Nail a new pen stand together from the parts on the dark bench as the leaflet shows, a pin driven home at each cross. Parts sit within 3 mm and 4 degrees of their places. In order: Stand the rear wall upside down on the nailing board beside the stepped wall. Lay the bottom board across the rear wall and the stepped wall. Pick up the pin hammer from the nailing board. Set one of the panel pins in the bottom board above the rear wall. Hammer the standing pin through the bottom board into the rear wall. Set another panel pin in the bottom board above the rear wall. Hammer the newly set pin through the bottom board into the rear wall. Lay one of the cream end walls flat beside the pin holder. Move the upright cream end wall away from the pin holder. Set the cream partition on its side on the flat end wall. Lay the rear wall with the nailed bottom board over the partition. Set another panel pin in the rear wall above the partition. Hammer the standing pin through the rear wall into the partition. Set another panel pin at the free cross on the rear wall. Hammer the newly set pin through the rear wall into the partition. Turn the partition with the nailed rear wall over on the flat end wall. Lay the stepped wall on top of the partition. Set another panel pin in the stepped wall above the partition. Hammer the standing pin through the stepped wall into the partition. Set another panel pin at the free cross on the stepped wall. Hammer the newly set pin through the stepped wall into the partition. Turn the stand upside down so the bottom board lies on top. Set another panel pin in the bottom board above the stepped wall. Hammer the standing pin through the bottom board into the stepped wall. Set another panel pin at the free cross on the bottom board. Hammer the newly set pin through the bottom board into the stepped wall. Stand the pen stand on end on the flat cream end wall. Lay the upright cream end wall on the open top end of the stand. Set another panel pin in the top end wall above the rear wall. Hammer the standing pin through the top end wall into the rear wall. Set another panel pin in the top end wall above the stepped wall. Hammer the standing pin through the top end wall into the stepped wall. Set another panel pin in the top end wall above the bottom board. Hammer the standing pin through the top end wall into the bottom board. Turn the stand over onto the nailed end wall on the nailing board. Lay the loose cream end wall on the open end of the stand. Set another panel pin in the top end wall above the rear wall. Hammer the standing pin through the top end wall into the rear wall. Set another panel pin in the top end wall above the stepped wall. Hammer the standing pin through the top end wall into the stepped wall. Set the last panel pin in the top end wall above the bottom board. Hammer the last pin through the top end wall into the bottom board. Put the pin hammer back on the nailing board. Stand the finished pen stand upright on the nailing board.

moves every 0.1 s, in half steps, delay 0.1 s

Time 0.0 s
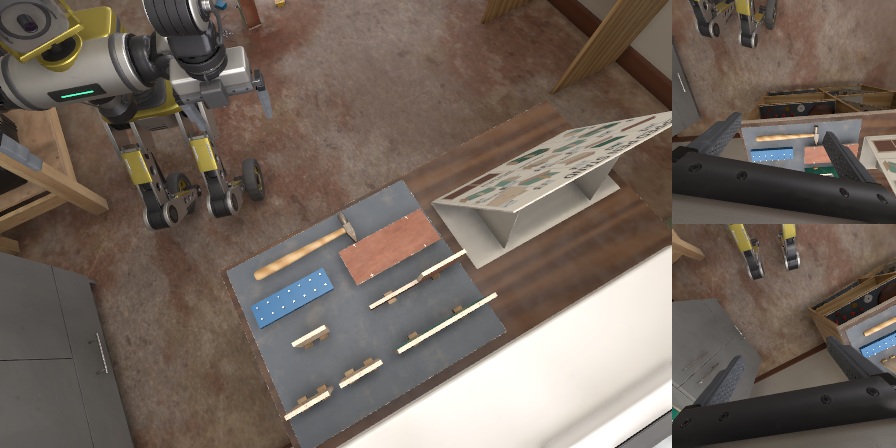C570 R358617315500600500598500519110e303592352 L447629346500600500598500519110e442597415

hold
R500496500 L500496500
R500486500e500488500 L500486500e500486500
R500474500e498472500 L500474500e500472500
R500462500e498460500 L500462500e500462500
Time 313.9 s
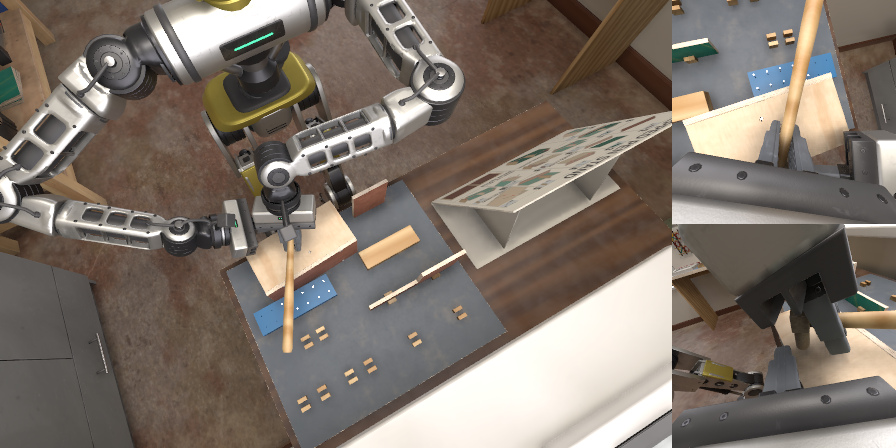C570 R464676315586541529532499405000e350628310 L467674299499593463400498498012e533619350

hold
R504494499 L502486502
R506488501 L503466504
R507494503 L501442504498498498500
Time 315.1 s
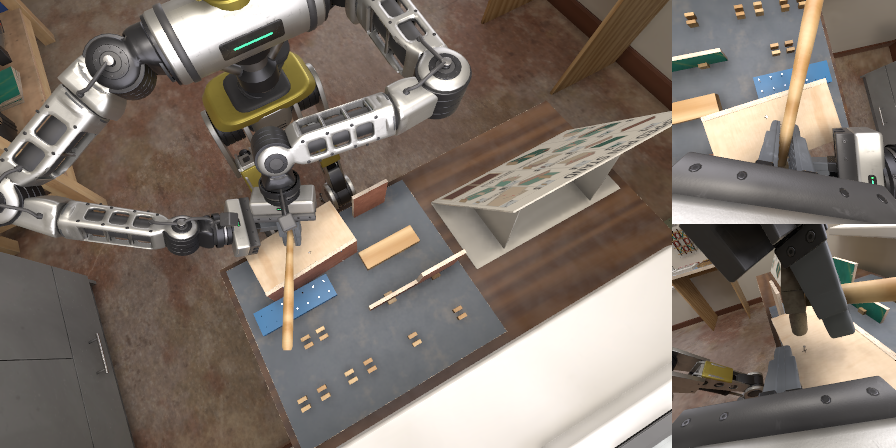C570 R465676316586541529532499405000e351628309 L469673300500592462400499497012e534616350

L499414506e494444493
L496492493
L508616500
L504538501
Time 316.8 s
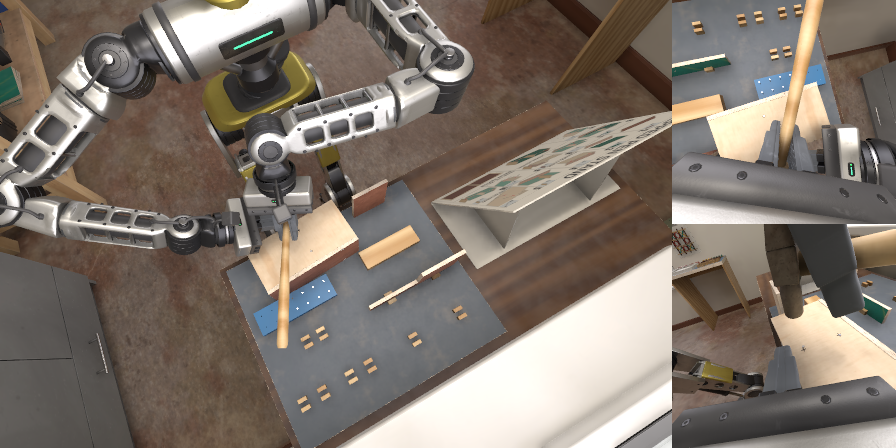C570 R466676316586541529532500405000e351628308 L468659301500592461400499497012e534611350

L509610496
L513676495
L504544499
L499412506
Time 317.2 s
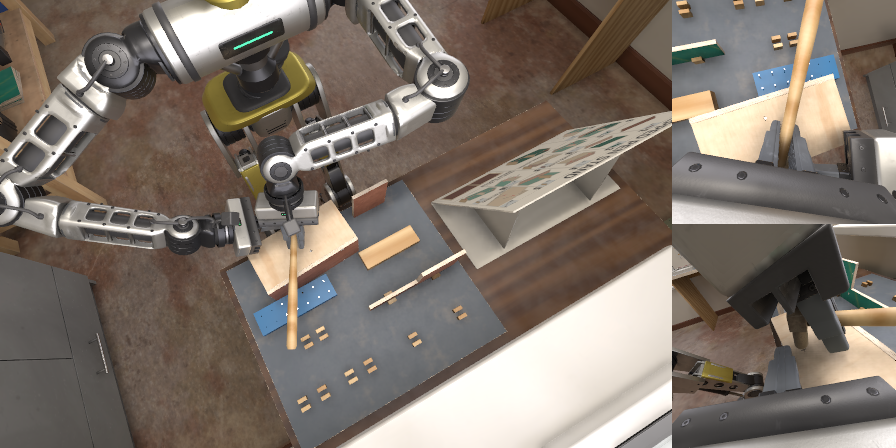C570 R465677316586542529532500405000e351628309 L468674300499592461400497497012e535620351

L498490492
L506616499
L504538501e500516502
R500502498500500500500 L499502496498500500500
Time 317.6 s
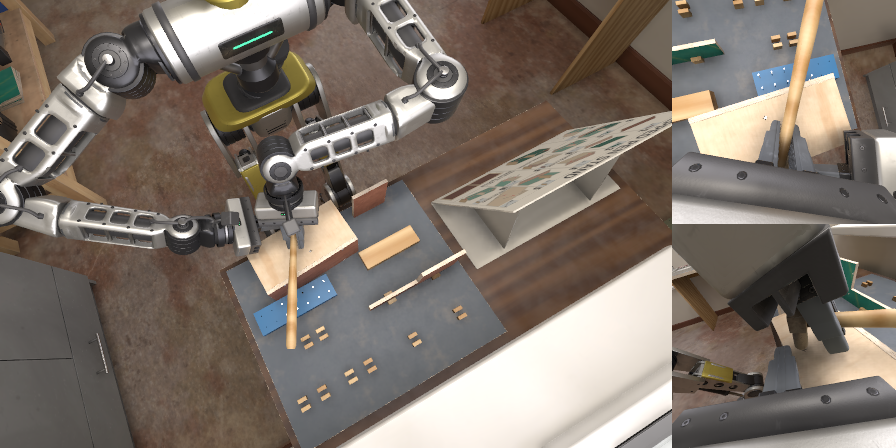C570 R465676316586541529532500405000e351628309 L469674300500592462400498497013e535621351

hold
hold
hold
hold
R502500498500500502500 L498486500
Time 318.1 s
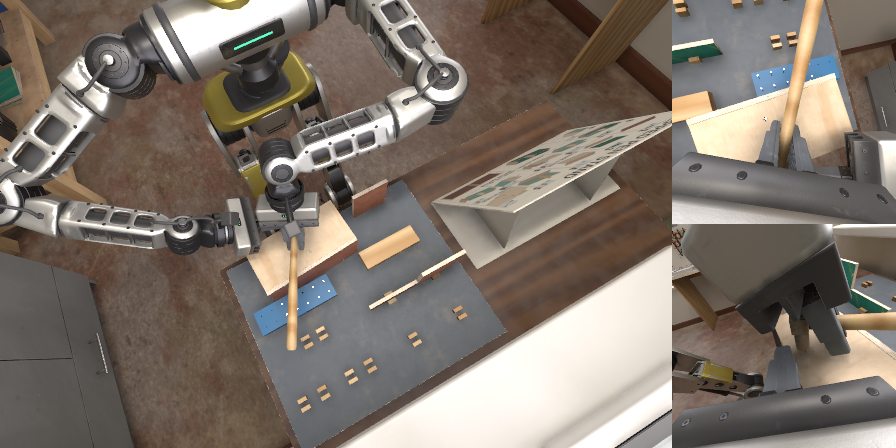C570 R465676316586541529532499405000e351628309 L469674300500592461400498497012e535620351

R502498498501500504500 L496466501
R500504498 L496442501
R500510500 L496432503
L496440503498500498500
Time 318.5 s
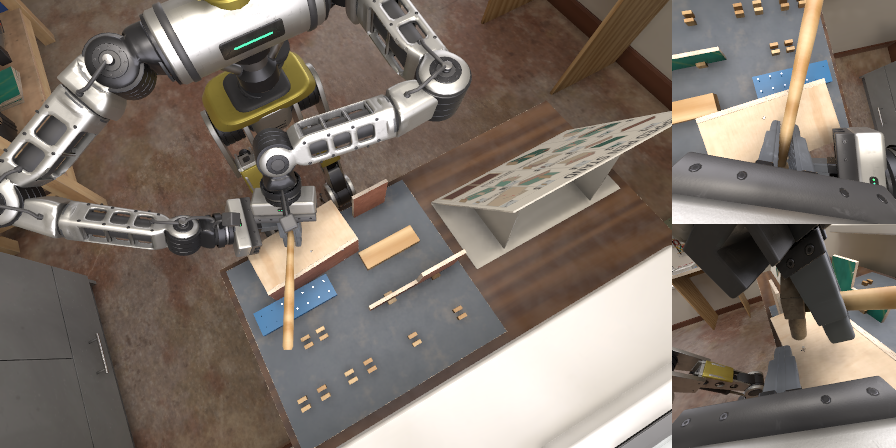C570 R465676316586542529532500405000e351628308 L468666300499592461400498497012e535617351

L496458501
L498478500
L500510500
L509610496
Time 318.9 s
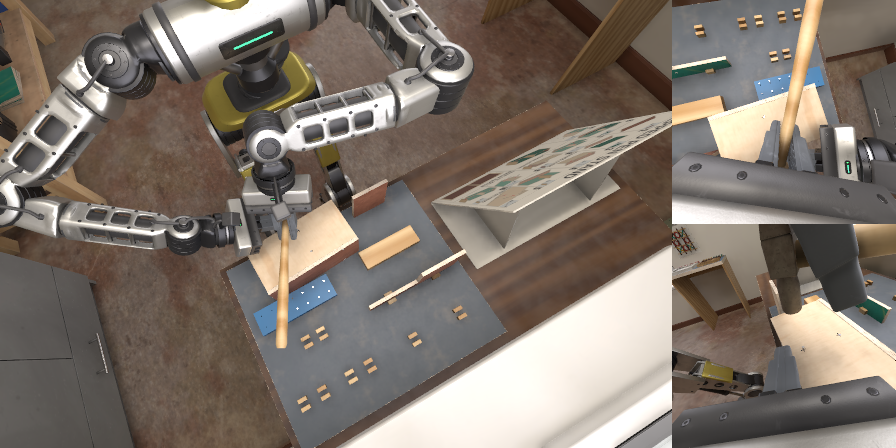C570 R466676316586542529532500405000e351628308 L467658301500592460400499497012e534612350

L515676495
L504544499
R500500498500500500500 L499500496
hold
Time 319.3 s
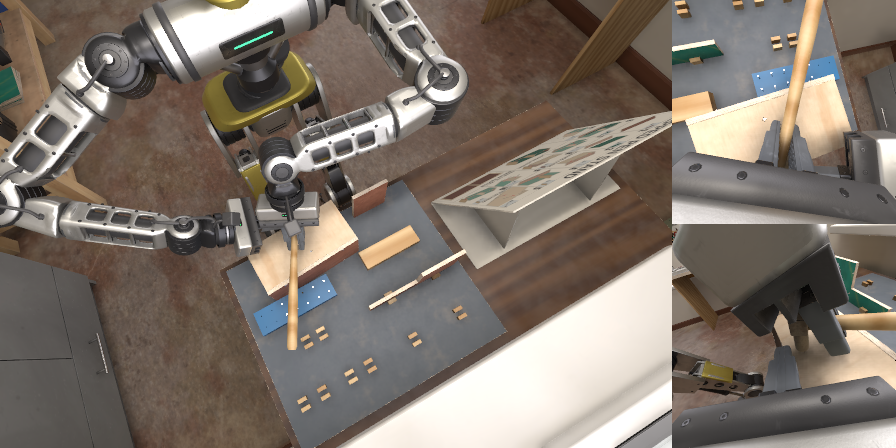C570 R466676316586542529532500405000e351628308 L469674300500592460400499497012e535621351

L498502498500500502500
hold
hold
R500500502 L498484500
